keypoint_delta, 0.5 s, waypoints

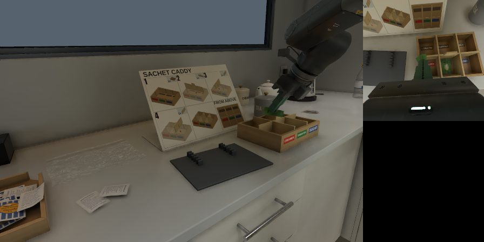R 290 166 651, -30 81 50, 84 -2 54, 2. Base. Camera 1203, -1 29 96, 100 5 0

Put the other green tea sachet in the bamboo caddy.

R579540550498500498506500502
